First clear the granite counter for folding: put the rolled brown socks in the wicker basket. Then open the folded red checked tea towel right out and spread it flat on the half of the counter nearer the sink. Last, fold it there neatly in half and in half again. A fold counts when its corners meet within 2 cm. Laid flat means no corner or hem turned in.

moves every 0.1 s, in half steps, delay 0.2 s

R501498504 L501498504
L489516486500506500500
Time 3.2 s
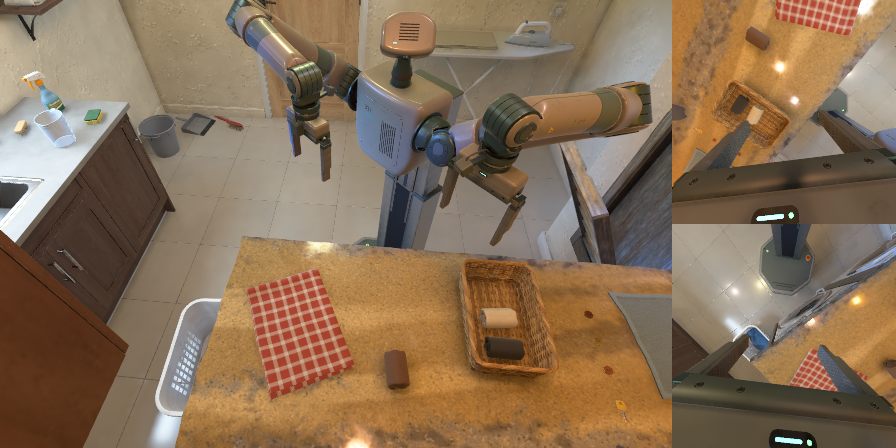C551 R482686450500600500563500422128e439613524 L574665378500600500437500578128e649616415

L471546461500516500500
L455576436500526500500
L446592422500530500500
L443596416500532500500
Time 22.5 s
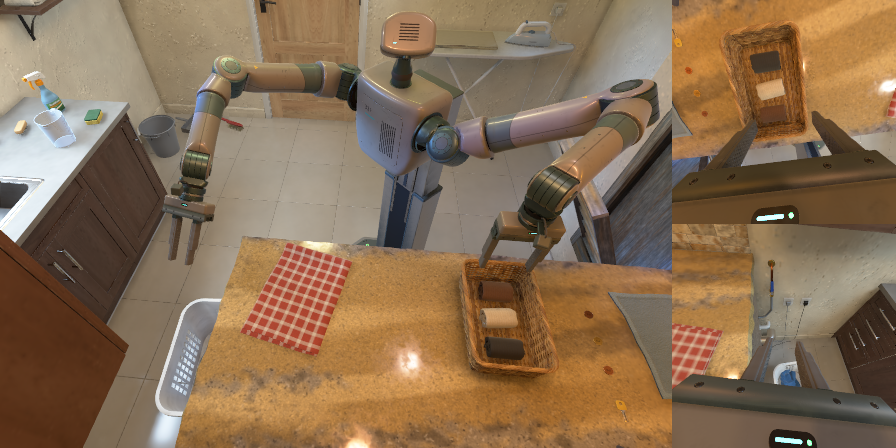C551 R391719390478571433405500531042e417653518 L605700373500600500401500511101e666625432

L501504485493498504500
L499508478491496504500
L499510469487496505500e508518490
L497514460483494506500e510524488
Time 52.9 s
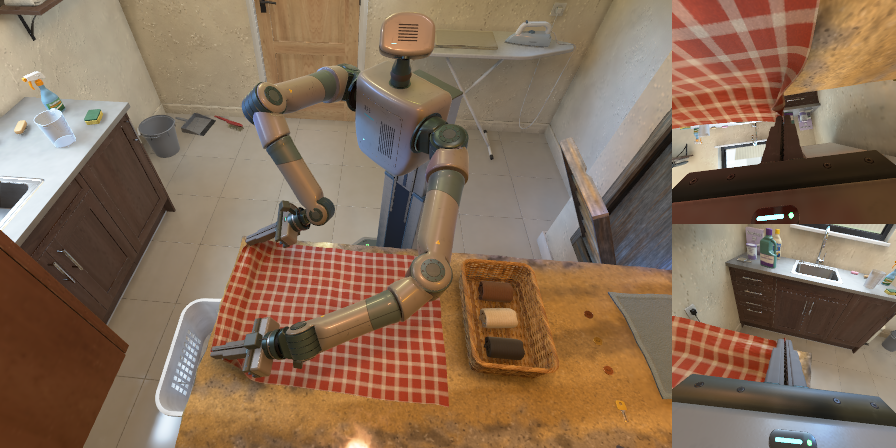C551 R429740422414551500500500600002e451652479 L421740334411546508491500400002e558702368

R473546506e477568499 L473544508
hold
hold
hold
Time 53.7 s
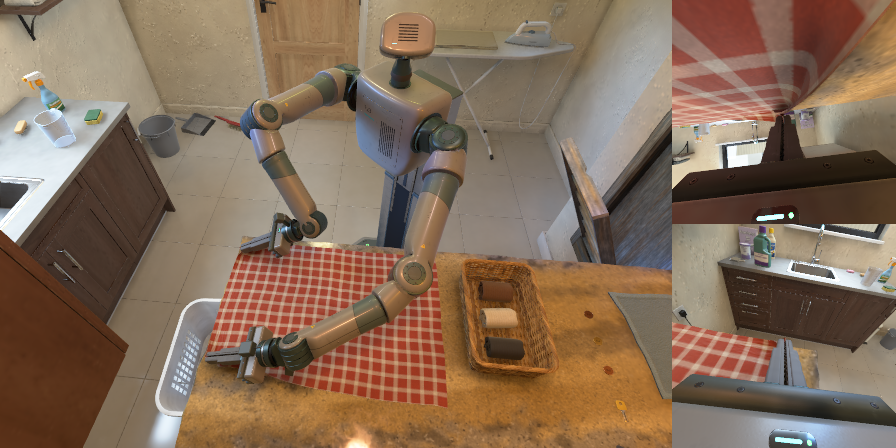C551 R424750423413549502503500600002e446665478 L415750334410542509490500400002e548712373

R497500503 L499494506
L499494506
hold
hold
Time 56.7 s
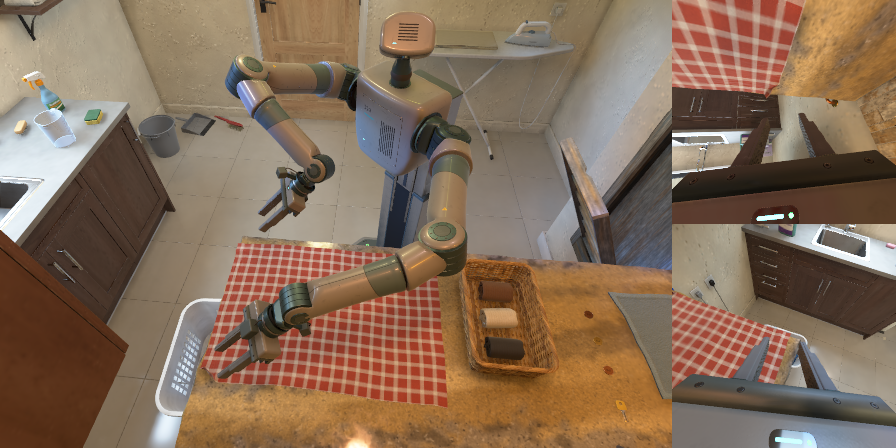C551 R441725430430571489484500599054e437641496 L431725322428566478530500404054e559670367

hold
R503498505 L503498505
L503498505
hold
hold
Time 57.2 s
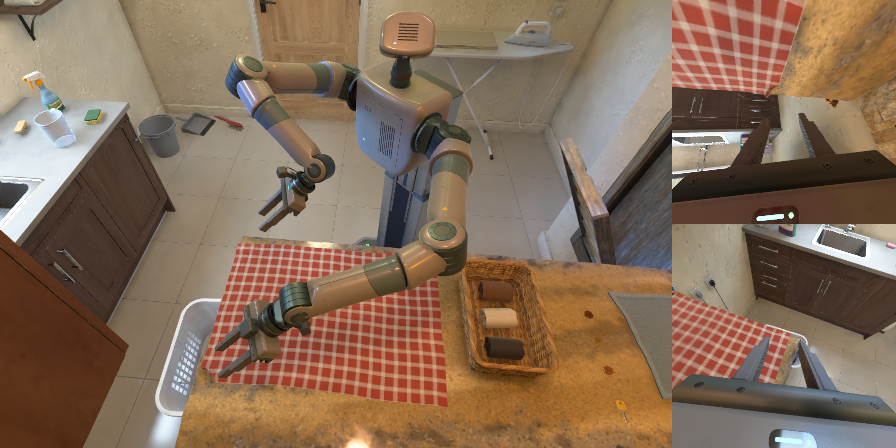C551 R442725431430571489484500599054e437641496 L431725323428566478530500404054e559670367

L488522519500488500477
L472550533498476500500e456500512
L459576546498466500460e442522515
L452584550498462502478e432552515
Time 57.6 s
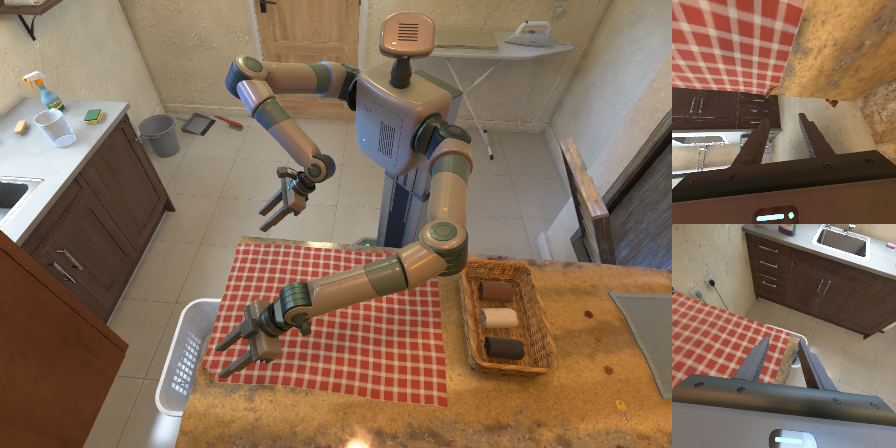C551 R442725431430571489484500599054e437641496 L431726323428566477531500405054e560669367

L451588548498460502486
R501498504 L452584535499464504500
L457578520499472504500
L466564501
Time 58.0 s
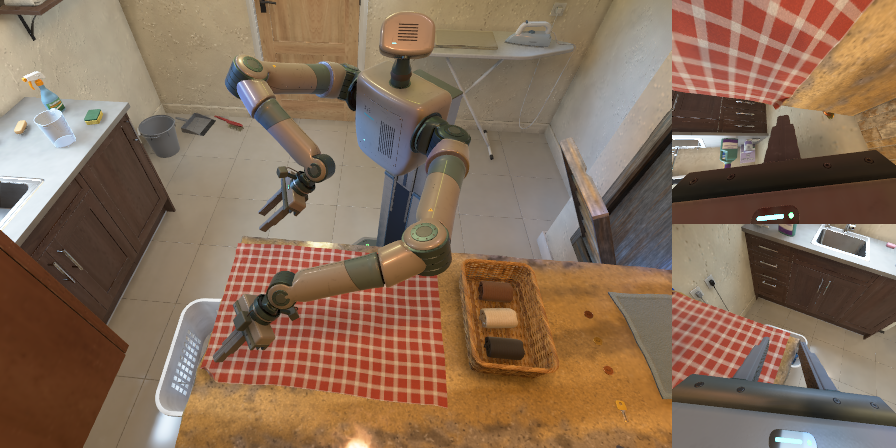C551 R442725431430571489484500599054e437641496 L424739330434566463548500412000e550674369

L471550488
L475530481498498500500
L477514478
L477504478
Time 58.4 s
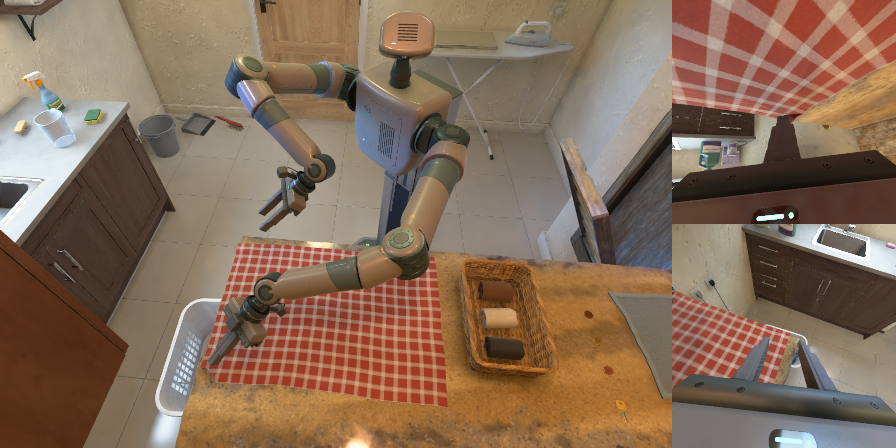C551 R442725431430571489484500599054e438641496 L417751331438565456559501419000e541683372

R501498504 L477500480
L480500482
L482498483
L484494483
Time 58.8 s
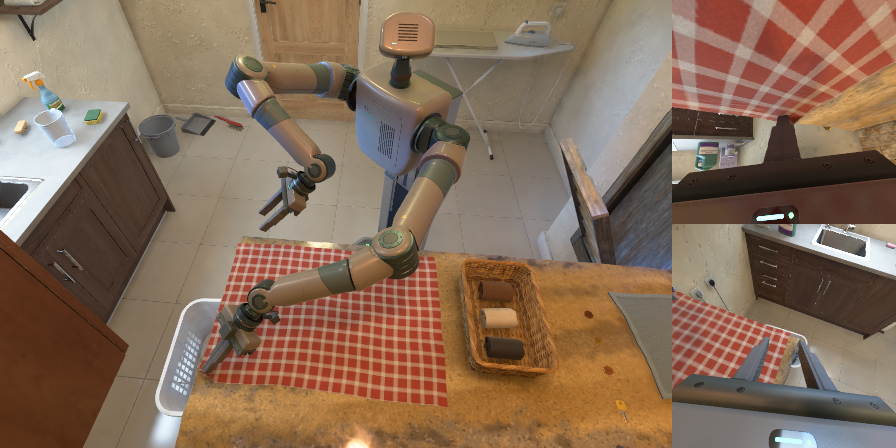C551 R442725431430571489484500599054e438641496 L413753327438564455559500419000e536686375

L486486485500500500510
L496466491500500500508e481486508
L512442497502500498527
L546418502503500495500
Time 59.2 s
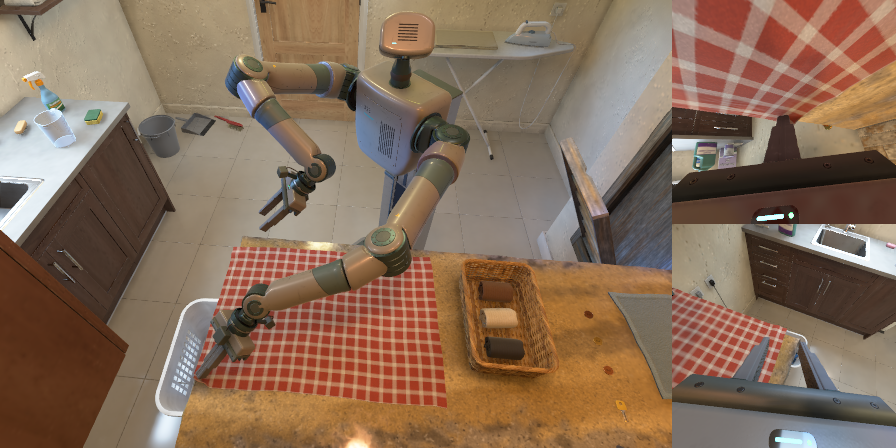C551 R442725431430571489484500599054e438641496 L410753323438565455559500419009e531686377

L575404506507500492540
L596398510508500490500
L594404510508500490500
L570432509
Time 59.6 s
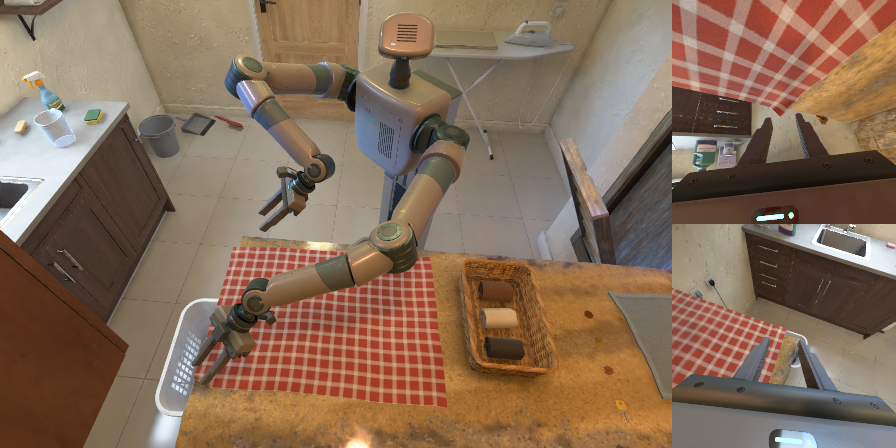C551 R442725431430571489484500599054e438641496 L415743323439566456559500419054e537679374

L537464508503500495500
hold
hold
hold
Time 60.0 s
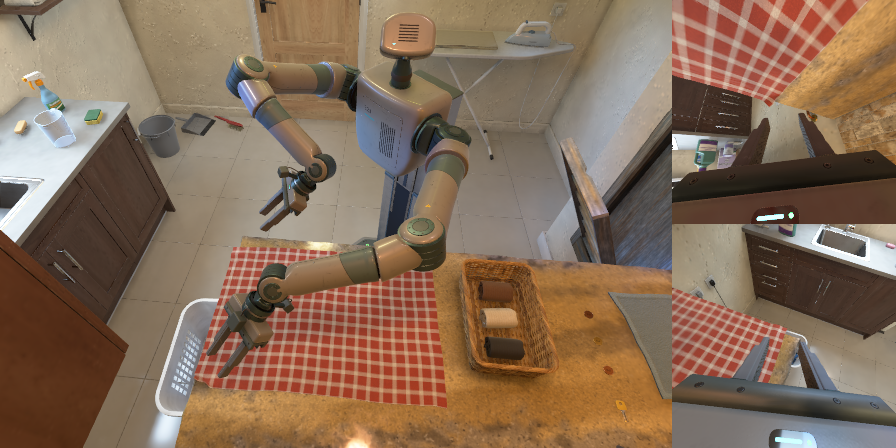C551 R442725431430571489484500599054e438641496 L427730323442570458559500419054e549670370

hold
hold
hold
L502498502
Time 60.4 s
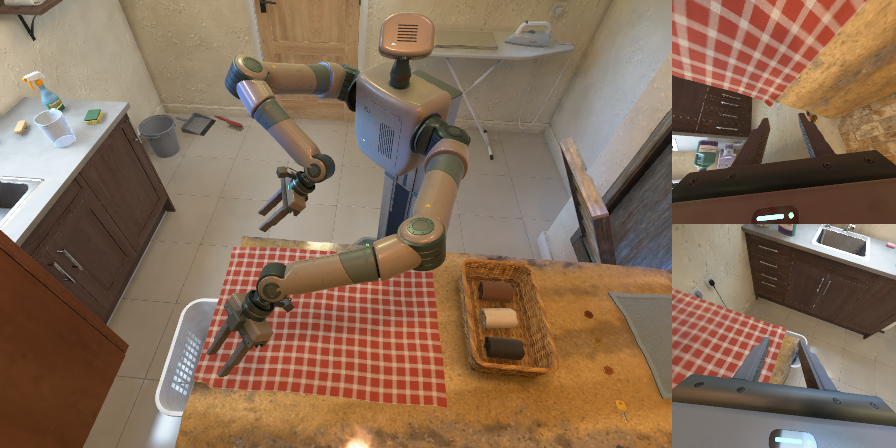C551 R442725431431571489484500599054e437641496 L427730324443571458559500419054e549670370

L502498500
hold
hold
L501496504
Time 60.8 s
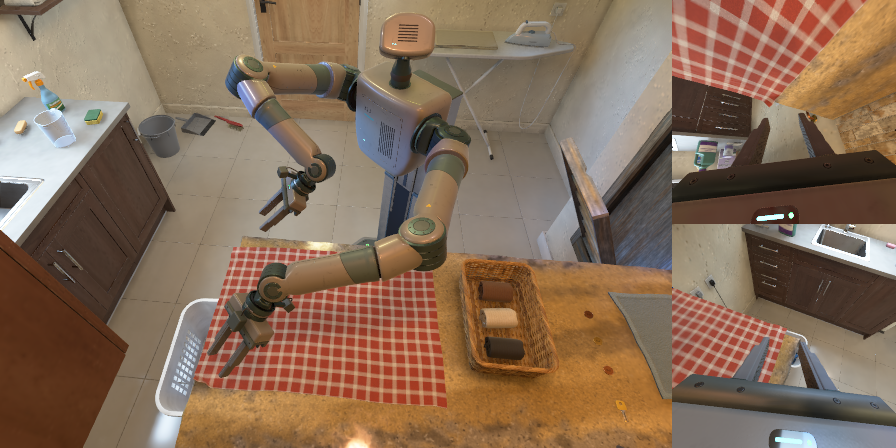C551 R442725431430571489484500599054e438641496 L427730323443571458559500419054e549670370

hold
L501496504500500500497
L492506508499510504500
L479522515496526511495
L468538521494540518500e510554490
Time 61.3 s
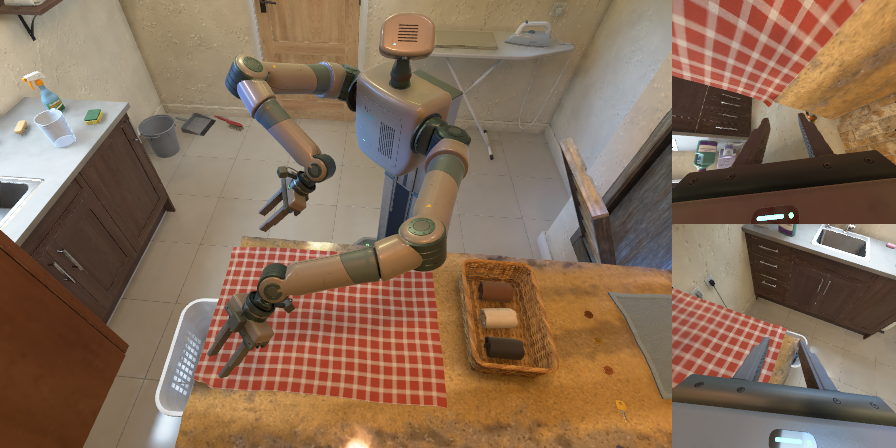C551 R442725431430571489484500599054e438641496 L427730323443571459559500419051e549670370

L462544525493548522497e514566491
L463544527491548524500
L465540526491546523500
L467536526491544523496e494612501
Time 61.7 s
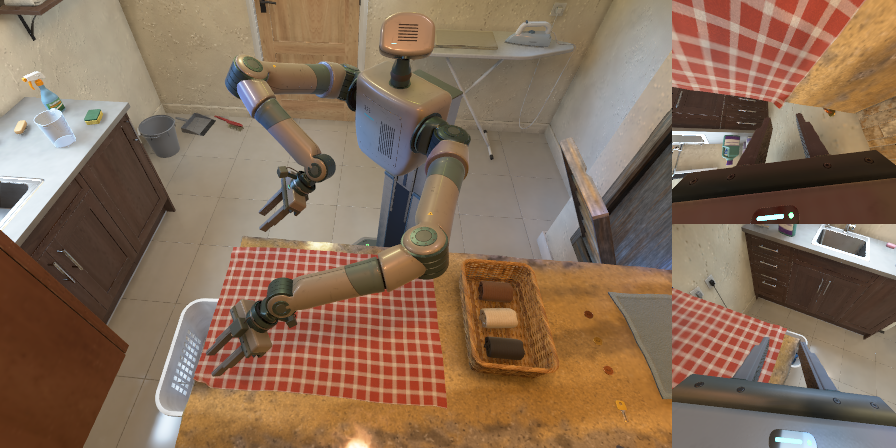C551 R442725431430571489484500599054e438641496 L422737326427563473537503407044e552679368

L468534523493542522500e490636512
L470536523493542522500e478646523
L472536512494534518500e458628534
L474536502495526513500e444596541
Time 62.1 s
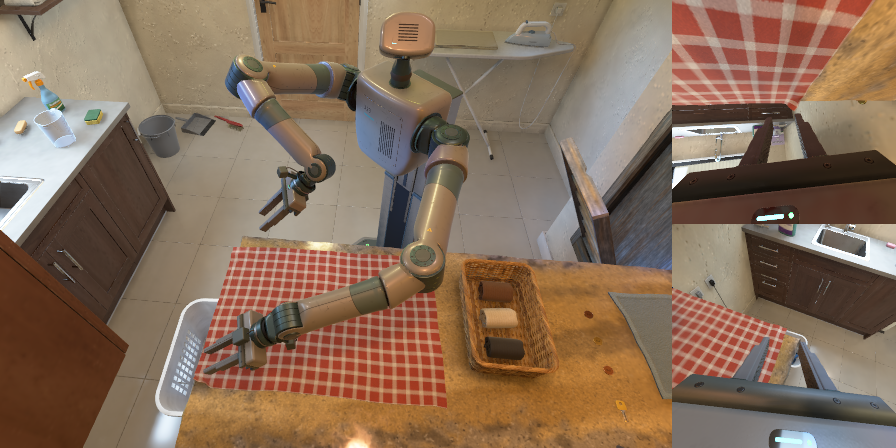C551 R442725431430571489484500599054e437641496 L416743329417554487517502401040e552691368

L474532493496516509500
L477528487
L480524484
L486520485
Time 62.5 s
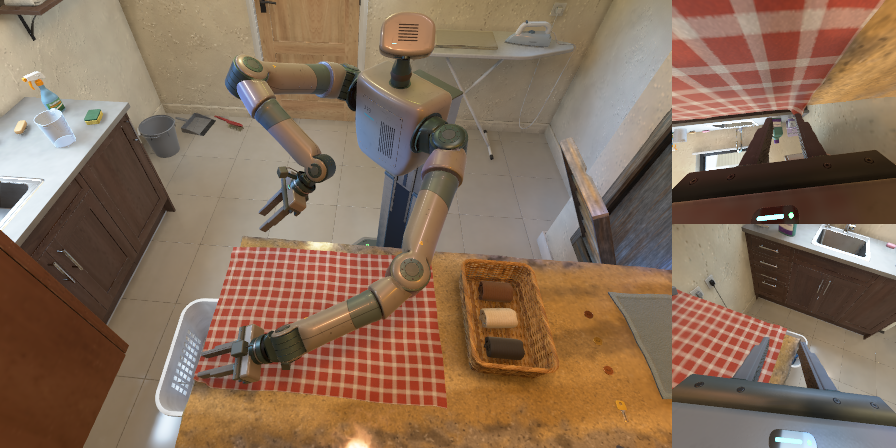C551 R442725431430571489484500599054e437641496 L412749329412548498502501400040e546708373

L492518490
L497512497
L500506502
L503502503500498498497
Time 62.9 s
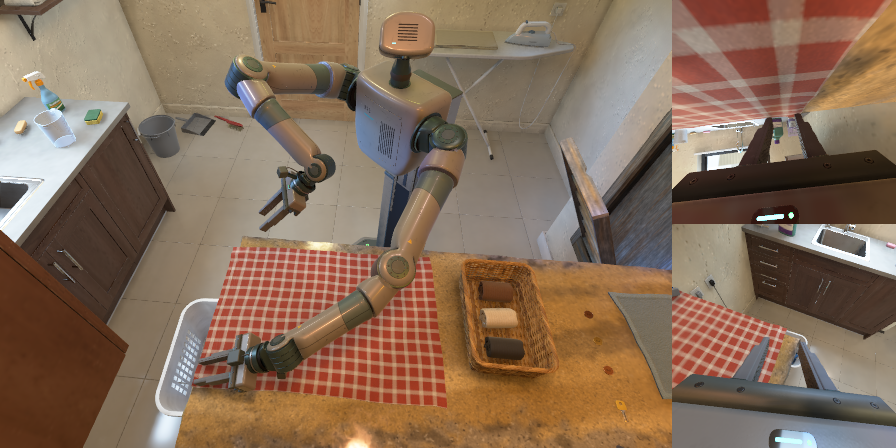C551 R442725431430571489484500599054e438641496 L409753325412547499501500400040e537711378

L505484505
L507460505500498498507
L523438501500492492500
L543426499502482483500
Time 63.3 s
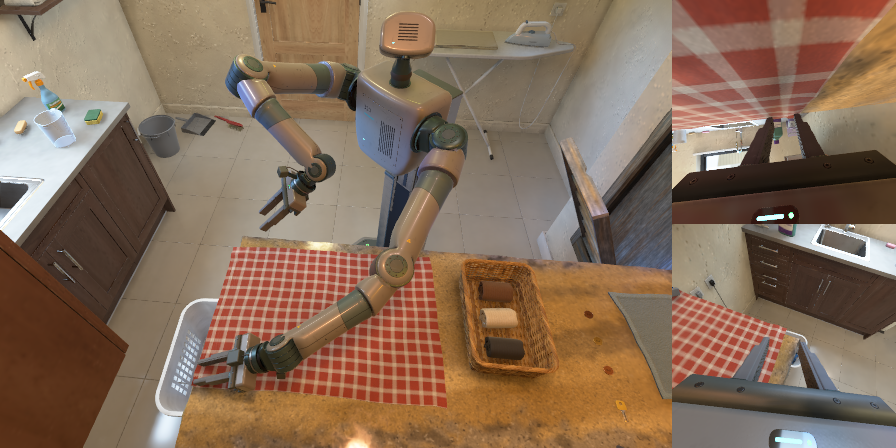C551 R442725431430571489484500599054e438641496 L409752326412547498502500400037e537711378

L563424498505474474505
L577428497505468468500
L583430496507464466504
L587430495507462466500
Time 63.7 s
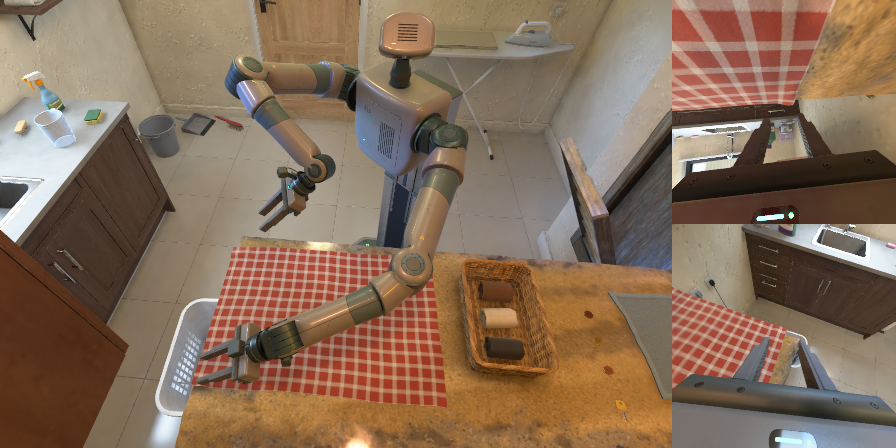C551 R442725431430571489484500599054e438641496 L416742325417555491512501401049e546701372

L572442494506468472500
L549460498504480481500
L525482501
hold
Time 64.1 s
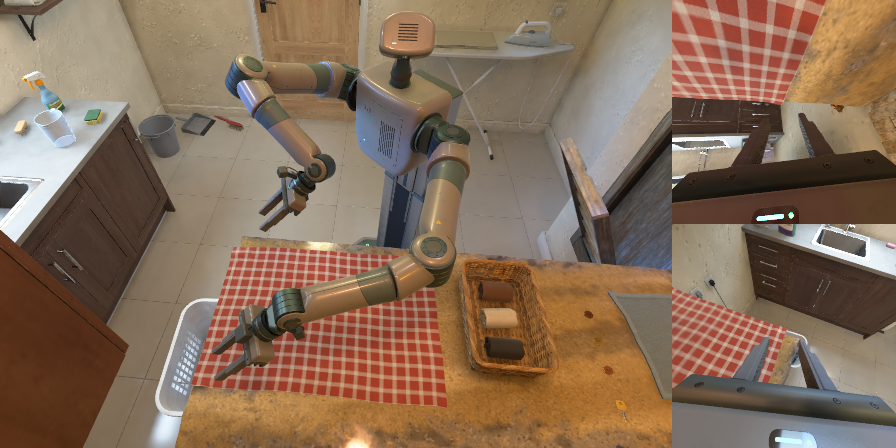C551 R442725431430571489484500599054e437641496 L428731323431569478530500405053e555682367

hold
hold
hold
hold
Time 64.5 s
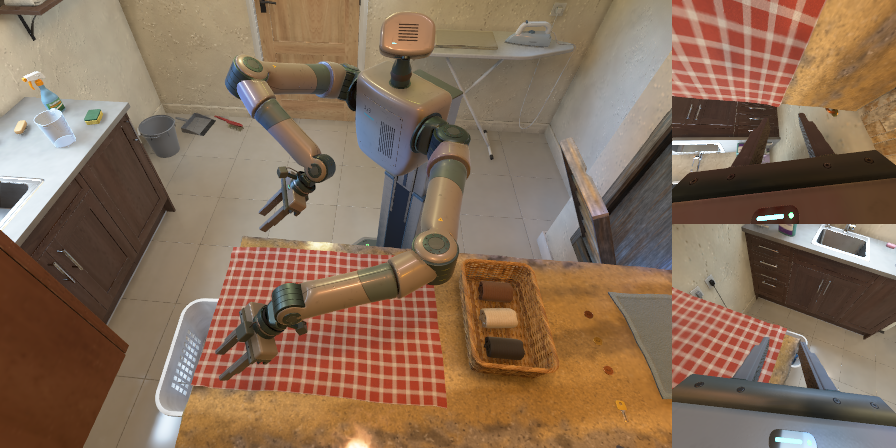C551 R442725431430571489484500599054e437641496 L430730323433571477532500405053e556679367

L499496506
L497498507
hold
hold
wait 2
